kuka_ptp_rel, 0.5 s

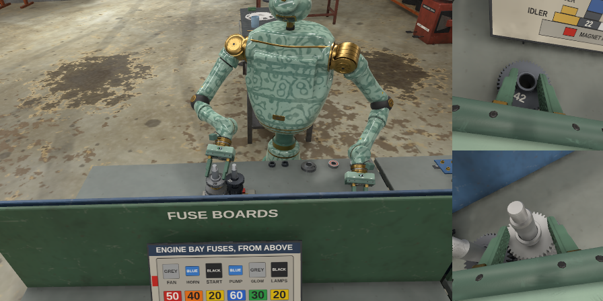R joints 37 29 -56 102 21 -73 -102, 566 -134 171, 82 9 -57, 10 -100 -2, 60. L joints -26 37 -5 106 -11 -35 -106, 368 416 30, 80 20 -57, 26 -97 2, 31. Torso joints 456. Base. Camera 1419 330 1018, -72 -35 -60, -40 92 -5

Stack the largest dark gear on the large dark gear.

R: PTP_REL {A1 -4.64, A2 3.06, A3 1.12, A4 10.14, A5 -0.15, A6 -6.69, A7 3.90}
L: PTP_REL {A1 -2.15, A2 5.83, A3 0.66, A4 10.37, A5 8.39, A6 -8.85, A7 0.25}
L: GRIP(0.0)
